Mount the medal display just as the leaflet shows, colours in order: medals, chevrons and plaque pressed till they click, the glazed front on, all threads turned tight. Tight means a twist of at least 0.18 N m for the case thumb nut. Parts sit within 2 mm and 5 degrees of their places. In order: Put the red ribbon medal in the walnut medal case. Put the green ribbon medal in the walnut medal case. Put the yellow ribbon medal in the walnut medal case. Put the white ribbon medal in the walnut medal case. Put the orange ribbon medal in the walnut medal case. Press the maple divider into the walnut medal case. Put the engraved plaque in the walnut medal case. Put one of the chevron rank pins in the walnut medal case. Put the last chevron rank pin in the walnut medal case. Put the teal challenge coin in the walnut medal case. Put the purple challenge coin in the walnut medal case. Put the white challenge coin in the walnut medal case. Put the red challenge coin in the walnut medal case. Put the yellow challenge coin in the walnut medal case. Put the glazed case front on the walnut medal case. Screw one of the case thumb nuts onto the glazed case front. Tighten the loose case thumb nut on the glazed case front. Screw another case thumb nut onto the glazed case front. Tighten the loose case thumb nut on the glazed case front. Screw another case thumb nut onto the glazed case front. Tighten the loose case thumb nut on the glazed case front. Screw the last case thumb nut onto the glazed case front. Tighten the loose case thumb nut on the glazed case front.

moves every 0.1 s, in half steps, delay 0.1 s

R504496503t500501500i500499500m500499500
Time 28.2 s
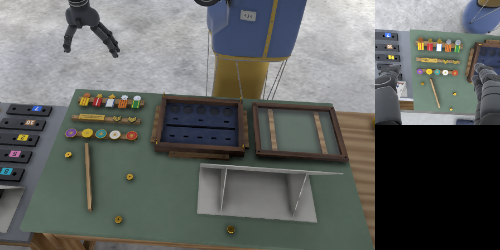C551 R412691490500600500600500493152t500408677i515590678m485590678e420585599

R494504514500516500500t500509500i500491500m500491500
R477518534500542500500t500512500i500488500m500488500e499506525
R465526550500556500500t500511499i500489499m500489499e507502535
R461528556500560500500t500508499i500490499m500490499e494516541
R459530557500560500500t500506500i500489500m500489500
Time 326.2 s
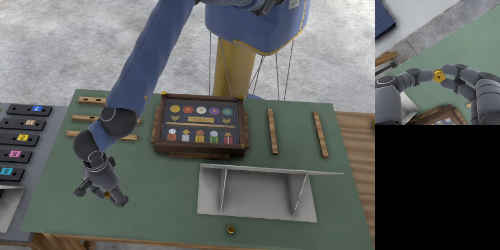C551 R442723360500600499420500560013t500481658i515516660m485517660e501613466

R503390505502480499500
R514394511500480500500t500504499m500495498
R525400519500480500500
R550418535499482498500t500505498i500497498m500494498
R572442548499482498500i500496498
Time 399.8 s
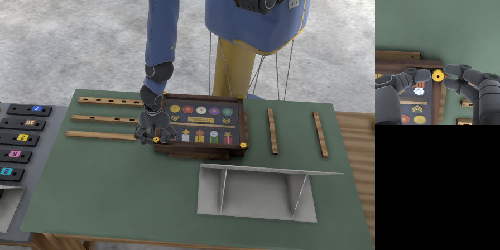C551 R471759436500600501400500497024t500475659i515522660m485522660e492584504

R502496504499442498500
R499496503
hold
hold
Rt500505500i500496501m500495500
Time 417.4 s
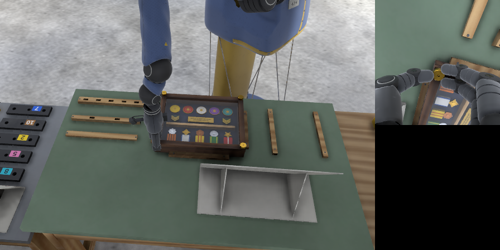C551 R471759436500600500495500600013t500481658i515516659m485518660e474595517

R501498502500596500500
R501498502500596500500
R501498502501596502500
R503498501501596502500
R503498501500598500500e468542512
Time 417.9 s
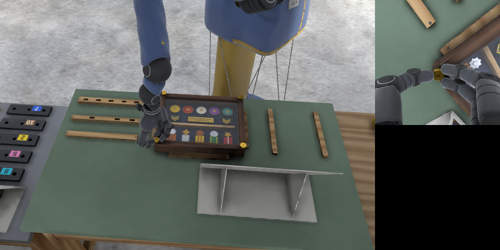C551 R470759436500600500577500564013t500481658i515515659m485518661e465602523

R503498501498598501500
R503498501501596502500
R503496501500596500500
R504496500500596500500
R504496500500596500500t500504499e475544504
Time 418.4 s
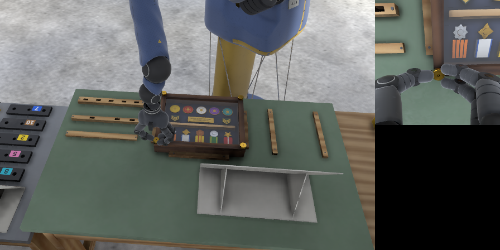C551 R471759437500600500597500475013t500481658i515515660m485518661e458611529

R504496498500598500500
R504496498500598500500m500495498
R504496498501596502500i500496497
R504496498501592502500t500504498m500496498
R502498499500560500500
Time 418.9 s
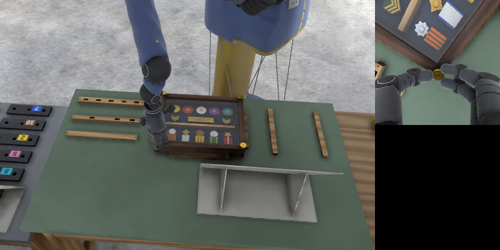C551 R471759437500600500538500408013t500481659i515515660m485517661e452621532

Rt500503498
Ri500497498
R502496499500500500500
hold
hold
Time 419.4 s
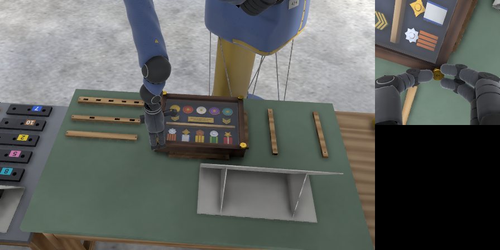C551 R471759437500600500521500402013t500480658i515515659m485517661e451623532

R502496499500496500500m500497499
R503496501500486500500t500501499i500499499m500499499
R503496501498458501500t500499500i500501500m500501500e505496488
R503498501500428500500t500498500i500502500m500502500
R501498502500414500500t500496500i500504500m500504500
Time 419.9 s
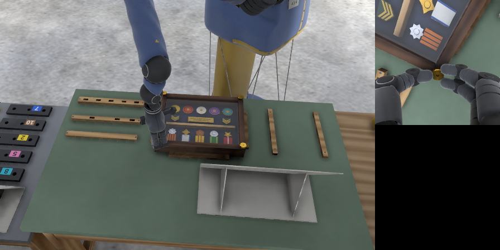C551 R471759436500600500542500409014t500479658i515515659m485517660e451622532

R500498500500412500500t500495500i500505500m500505500
R500498500500414500500
R501496502500420500500t500499500i500504500m500503500e514484484
R501496502500450500500i500503501
Rt500501501
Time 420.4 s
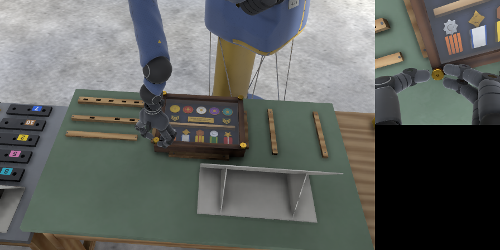C551 R471759436500600500594500465025t500475658i515521659m485522661e456614529

hold
Rt500501500
Rt500505500i500496500m500495500
R502498504500502500500t500506500i500495500
R503500505500504500500i500495500m500494500
R503498505500506500500t500498500i500495500m500494500
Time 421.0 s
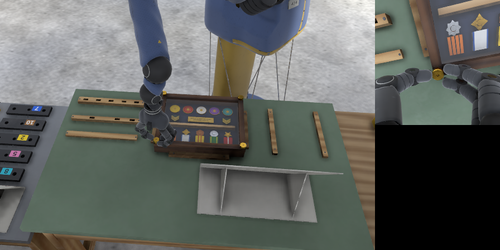C551 R471759437500600500594500467018t500479659i515519660m485520661e456614529

R502498504500506500500i500495500m500499500
R502498504500510500500i500495500
R501498502500518500500i500495500m500500499
R501498502500540500500t500501500i500499500m500498499
R501498502498564501500t500507497i500496497m500494497
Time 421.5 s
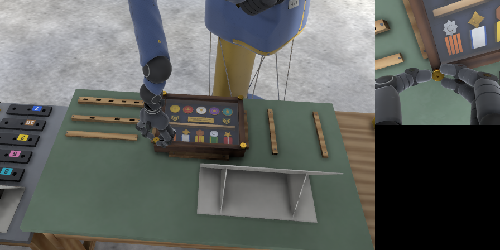C551 R471759437500600500591500458016t500477659i515513660m485518661e456615530

R501498502498574501500t500512494i500493495m500489495
R501498502500576500500t500515492i500489494m500486493
R501498502500578500500t500513493
R500496500500578500500t500514493m500484492
R500498500500576500500
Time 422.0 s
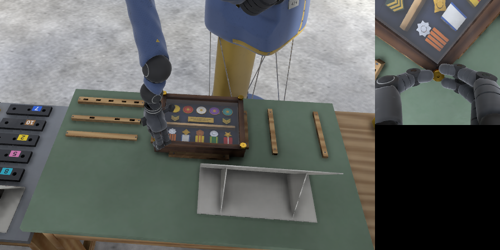C551 R472759437500600500545500411012t500481658i515512660m485519661e452621533

R500498500501576502500e485534497
R500498500501578502500i500488493
R498498501500572500500
R499498503500544500500
hold
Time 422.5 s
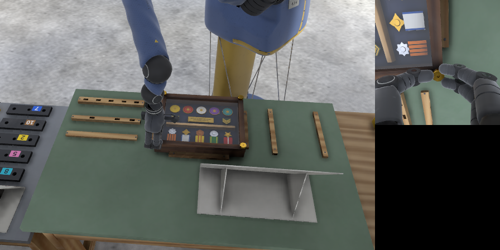C551 R472759437500600500475500403012t500481658i515512660m485519661e448628534

hold
hold
R497498504500528500500
R497498504500550500500
R497498504500536500500
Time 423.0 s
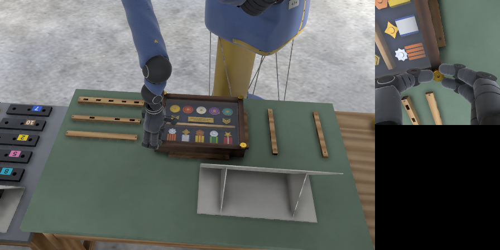C551 R472759436500600500461500408012t500481658i515512660m485519661e448629534

hold
hold
R499498503500528500500
R499498503500550500500
R499498503500536500500
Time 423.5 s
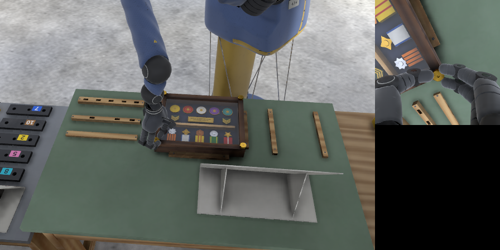C551 R472759436500600500440500420012t500481658i515512660m485519661e447631535

R498498505
hold
hold
R498496505500498500500t500507497i500494497m500491496
R498496505500490500500t500499500i500499500m500499500e499508494
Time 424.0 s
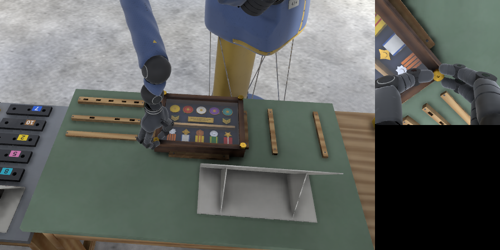C551 R472759436500600500428500431012t500481658i515512660m485519661e446632535

R498496505500460500500t500498500i500502500m500502500
R498496505500430500500t500497500i500503500m500503500
R500496504500416500500t500496500i500504500m500505500
R500498504500414500500t500496500i500509499m500505499
R502498504500414500500t500498500i500509499m500502499e512482485
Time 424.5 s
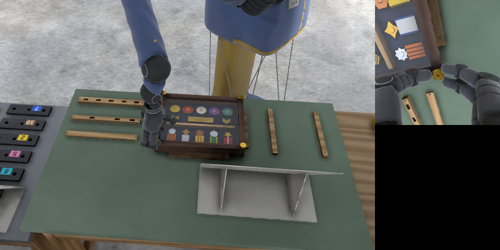C551 R471759437500600500473500404020t500477658i515517661m485522662e448628535

R501498502500414500500i500507499m500500499
R501498502500416500500i500502500
R501496502500422500500i500499500
R503496501500452500500
R503496501500484500500
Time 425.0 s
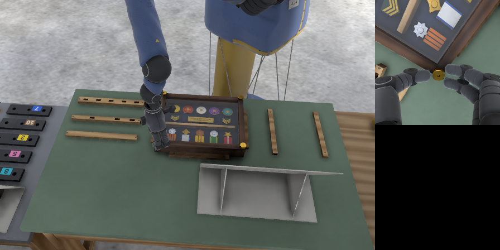C551 R471759437500600500547500412025t500476658i515523660m485523660e452621533

hold
hold
R500498500500504500500t500504500i500496500m500495500
R500500500t500505500i500495500
R503500501500506500500i500495500m500495500
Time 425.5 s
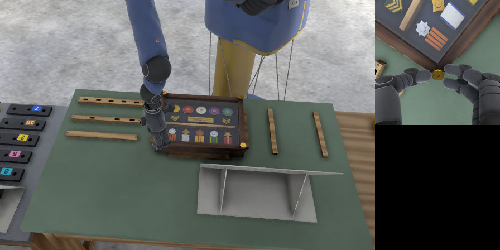C551 R471759437500600500549500413021t500478658i515521660m485521660e452620532

R503498501500508500500t500503500i500495500m500495500
R503496501500510500500t500498500i500495500m500499499
R503498501500516500500i500495500m500500499
R503498501500534500500t500500499i500500499m500498499
R501498502500554500500t500507498i500497498m500494498e487528497
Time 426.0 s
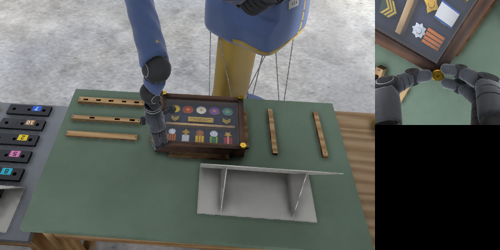C551 R471759437500600500537500407016t500478659i515514660m485518660e452621532

R501498502500562500500t500512494i500493495m500490495
R503498501500564500500t500514492i500489494m500487493
R503498501501564502500
R503496501501560502500i500488494m500486493
R503496501500536500500
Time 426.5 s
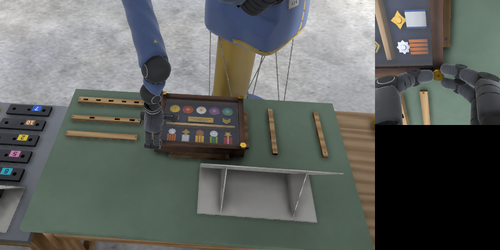C551 R471759437500600500479500402012t500481658i515515660m485517660e449627534

R501498502500512500500
Rt500512494i500489495m500487494
Rt500510495i500491496m500489495
R501498502500504500500t500512493i500489494m500487493
R501498502500526500500t500514492i500488493
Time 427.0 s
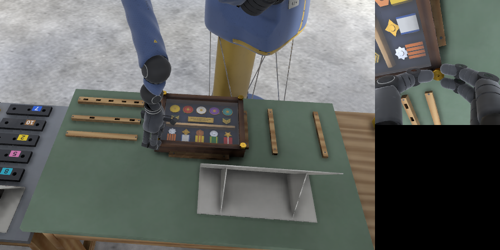C551 R471759437500600500468500405012t500481658i515515660m485517661e448628534

R501498502500546500500e491526496
R501498502500534500500
Rm500486492
hold
hold
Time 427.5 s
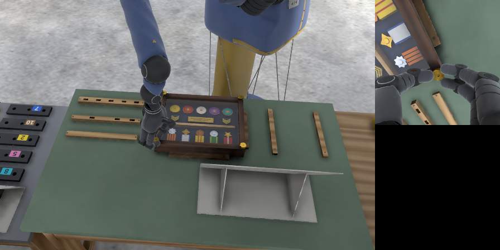C551 R472759436500600500447500416012t500481658i515515660m485517661e447631535

R501498502500526500500
R501498502500550500500
R501498502500536500500
hold
hold
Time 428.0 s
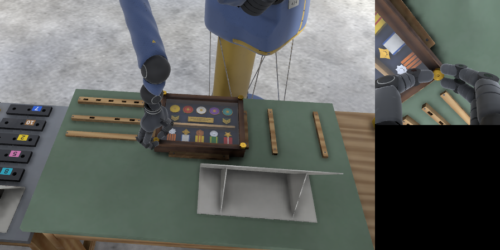C551 R472759436500600500428500431012t500481658i515515660m485517661e446633535

R502496504500496500500t500510494i500491495m500489494
R502496504500488500500t500504498i500497498m500496498
R502496504500460500500t500499500i500501500m500501500
R502496504500430500500t500498500i500502500m500502500
R502496504500416500500t500496500i500503500m500504500e511484486
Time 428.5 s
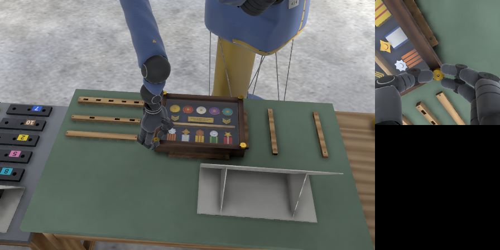C551 R471759437500600500444500417013t500481658i515516660m485518661e447631535

R503498501500414500500t500495500i500504499m500505500
R501498502500416500500i500506499
R501496502500416500500i500505500
R501496502500416500500i500502500m500501499
R501498502500422500500
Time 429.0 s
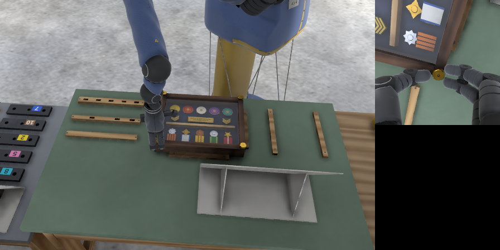C551 R471759437500600500522500402024t500476658i515523660m485523661e450624533

R501498502500452500500t500500501
hold
R502496499
R502496499500500500500
hold
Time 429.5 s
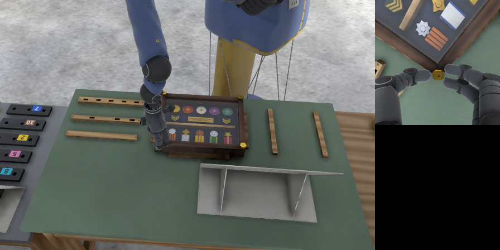C551 R471759437500600500549500413025t500475659i515523660m485523660e452620532

hold
R504498503500502500500t500505500i500496500m500496500
R504500503500504500500i500495500m500495500
R503498501500506500500t500505500
R503498501500508500500t500500499i500495500m500495500
R503498501500510500500t500498499i500495500m500501500
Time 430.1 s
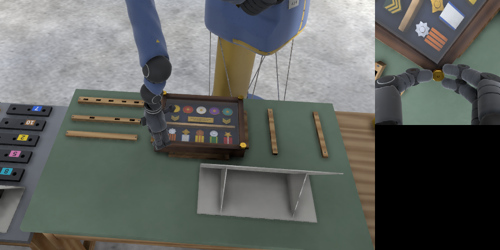C551 R471759437500600500547500412017t500480659i515518660m485519660e452620532

R501498502500516500500t500498500m500501500e494518496
R501498502500536500500i500495500
R503498501500554500500i500495500
R503498501500562500500i500495500
R501498502500564500500i500498500
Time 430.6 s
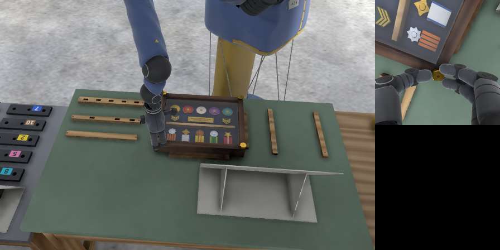C551 R472759437500600500521500402016t500478659i515512660m485520660e450624533

R501498502501564502500t500507497i500497498m500495498
R500498500501560502500t500512494i500493496m500491496
R498498501500538500500t500515492i500490494m500487494
R499498503
Rt500514493i500490495m500486494
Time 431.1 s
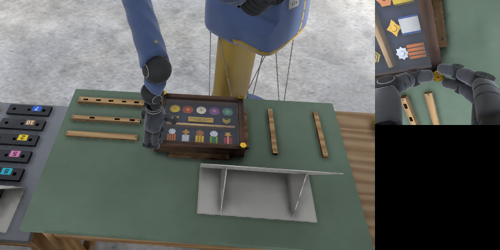C551 R472759437500600500469500405010t500481658i515509659m485520660e448628534

Rt500514492m500485493
R498498501500504500500t500515492i500496499m500483492
R498500501500526500500i500496498
R498500501500546500500e491526496
R498500501500534500500
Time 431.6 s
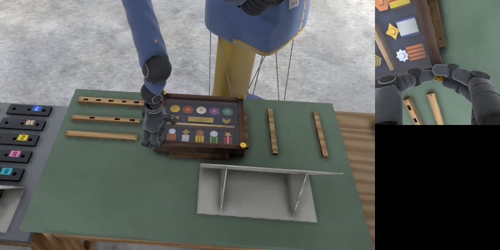C551 R472759437500600500460500408005t500483658i515499655m485521661e448629534

R496500502500512500500
hold
hold
Rt500507496m500490496
R496500502500496500500t500499500i500499500m500499500
R496500502501492502500t500498500i500502500m500502500
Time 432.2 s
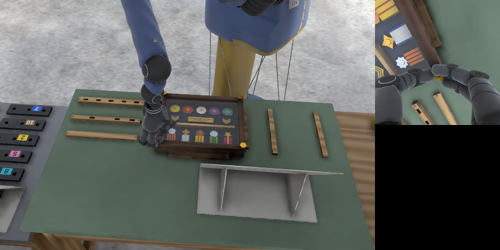C551 R472759437500600500447500415004t500483659i515499654m485521662e447631535

R499500503500486500500t500497500i500503500m500504500
R501500502500454500500t500496500i500505500m500505500
R501500502500422500500t500492501i500515502m500507499
R504498503500408500500t500493500i500519504m500504499
R504498503500404500500t500497500i500521506m500499499e512478485
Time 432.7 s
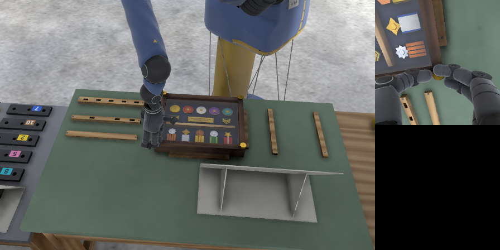C551 R471759437500600500479500402015t500477659i515503653m485525661e448627534

R501498502500402500500t500501500i500523507m500496500
R498498501500402500500i500512504
R500498500500402500500i500501501
R501496502500402500500i500495500
R501496502500404500500i500495500e516480483
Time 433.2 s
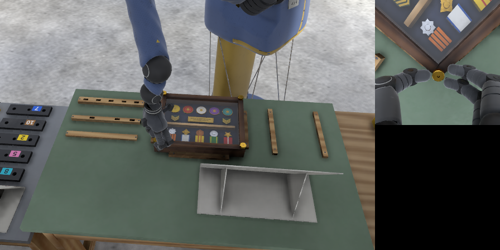C551 R471759437500600500566500425028t500475659i515528660m485524661e453618531

R500496500499404498500i500497500m500500499
R500498500499402498500
R500498500500402500500
R503498501500402500500
R503498501500404500500
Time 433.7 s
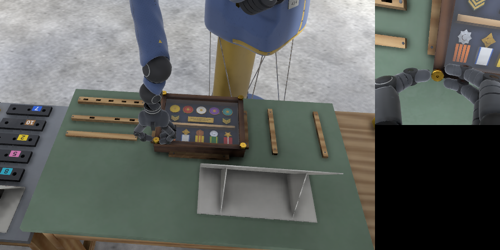C551 R471759437500600500600500510025t500475659i515523660m485523660e459610528

R502498499500404500500
R502496499499402498500e521480476
R501496502499402498500
R501498502500402500500
R503498501500402500500
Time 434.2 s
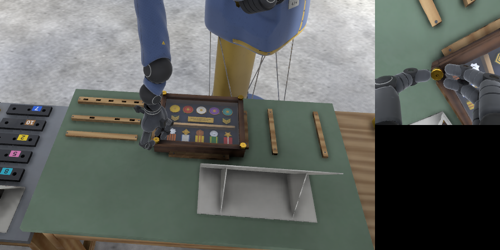C551 R471759437500600501551499586025t500475659i515523660m485523660e467601522

R503496501499404498500
R503496501499404498500e526484476
R503498501497402499500
R503498501499402498500
R502498504500404500500
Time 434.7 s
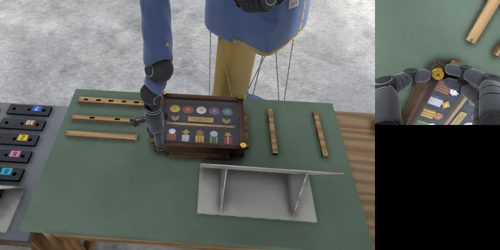C551 R471759436500600500460500592025t500475659i515523660m485523660e476593516

R504498503500434500500
R503496501499474498500
hold
hold
R498498501498502501500t500501500i500498500m500499500
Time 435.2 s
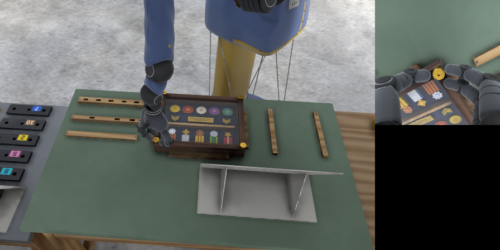C551 R472759436500600500422500562025t500475659i515523660m485523660e481589512

R498500501498504501500t500504500i500495500m500495500
R498500501500506500500i500495500
R498498501500508500500t500504500i500495500m500495500
R501498502500510500500t500499500i500495500m500495500
R501498502500518500500i500495500m500495500
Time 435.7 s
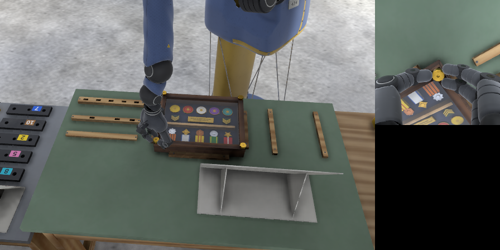C551 R471759436500600500424500565017t500479659i515518660m485519660e481590512

R499498503500548500500i500498500m500501500
R499496503500578500500t500506497i500497498m500497498e464532514
R501496502501592502500t500512494i500493496m500492496
R501498502501596502500t500516492i500490494m500488494
R501496502500596500500
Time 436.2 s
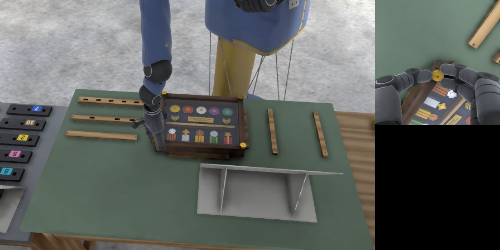C551 R471760436500600500469500595013t500479658i515514660m485516660e475594517

R499496503500594500500t500514493i500489494m500488494
R500496504501594502500e464540514
R500494504501594502500
R500494504500594500500i500489494m500488494
R502494504500596500500
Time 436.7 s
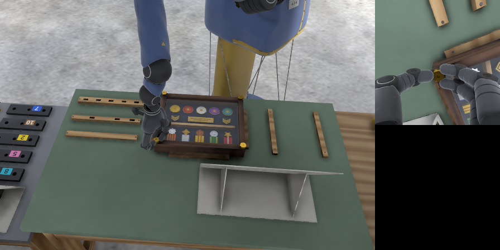C551 R471760436500600500556500583011t500481658i515513660m485515660e465603523

R502494504501596502500
R502494504501594502500
R502496504500594500500
R502496504500594500500
R502494504500594500500e474542507
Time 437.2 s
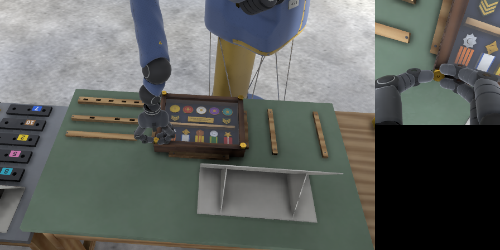C551 R471760437500600500600500506011t500481658i515513660m485516660e459611528

R504494503500596500500
R503494501500596500500
R503494501501594502500
R503494501501596502500
R502494499500590500500m500486492
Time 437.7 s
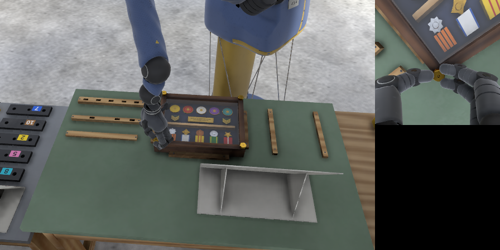C551 R471760437500600500566500425011t500481658i515513660m485516660e453619531

R502494499500556500500
Re493520495
hold
hold
R497494499500528500500
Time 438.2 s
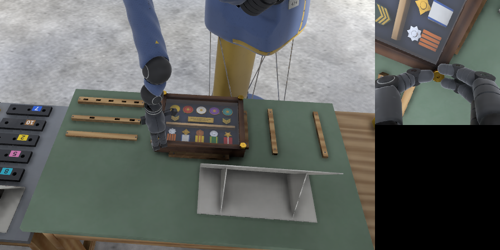C551 R472760437500600500529500404010t500481658i515510660m485518660e450624533

R497494499500552500500
R497494499498538501500i500495496m500484492
Rt500515492i500497500m500482490
hold
Ri500499501m500481489
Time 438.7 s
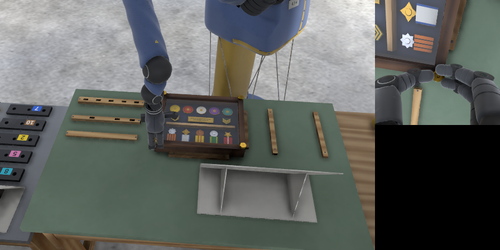C551 R472760437499600500505500400007t500482658i515505656m485517661e449626533

Rt500511494m500485492
R498496501500498500500t500504498m500495497
R498496501500496500500t500499500i500501500m500501500
R498496501500494500500t500498500i500502500m500502500
R498496501500486500500t500497500i500504500m500503500
R498496501500454500500t500496500i500505500m500504500
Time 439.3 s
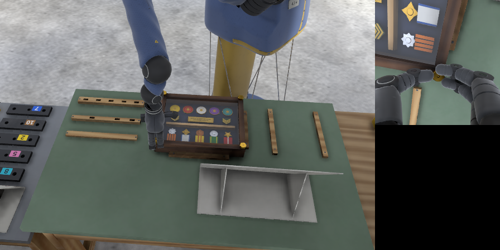C551 R472759437500600500508500400009t500481659i515506656m485519662e449626533

R498496501500422500500t500493500i500514502m500506499
R497496499500406500500t500496500i500518503m500505498
R497498499499410498500t500499500i500519504m500501499
R501498502499444498500i500507502m500499499
Ri500500501m500498500
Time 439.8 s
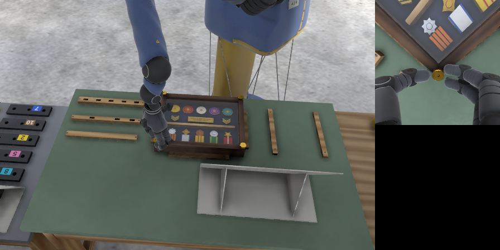C551 R471759437500600500568500427027t500475659i515524659m485525660e453619531

Ri500497500
R503498501500500500500m500499500
Rt500504500i500496500m500496500
R503498501500502500500i500495500m500495500
R503498501500504500500t500504500m500495500
